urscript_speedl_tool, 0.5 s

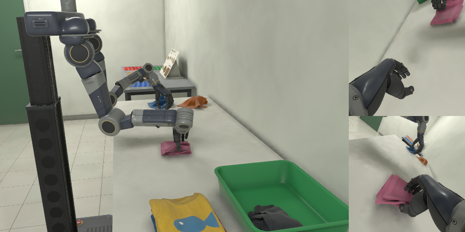R 7 529 1228, -2 97 25, -8 -25 97, 40, tips 15 19 124, 21 74 126, 4 74 125, -12 74 122, -28 76 109. L -71 486 1664, 0 100 0, -88 0 48, 32, tips 15 -23 125, 21 -70 125, 4 -70 125, -13 -70 121, -27 -73 109. Base. Camera 1377, 0 31 95, 100 1 0

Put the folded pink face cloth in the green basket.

speedl(in_tool([0.002, 0.020, -0.046, 0.23, 0.01, 0.03]), a=5) # right
rq_move(128) # right
set_thumb([0.000, -0.008, 0.002]) # right
set_index([0.000, 0.007, 0.001]) # right
set_middle([0.000, 0.008, 0.002]) # right
set_ring([-0.001, 0.010, 0.001]) # right
set_little([0.002, 0.008, 0.000]) # right
speedl(in_tool([0.000, 0.000, 0.000, 0.00, 0.00, 0.00]), a=5) # left
rq_move(171) # left
set_thumb([0.000, 0.000, 0.000]) # left
set_index([0.000, 0.000, 0.000]) # left
set_middle([0.000, 0.000, 0.000]) # left
set_ring([0.000, 0.000, 0.000]) # left
set_little([0.000, 0.000, 0.000]) # left
set_base([0.000, 0.000, 0.000])
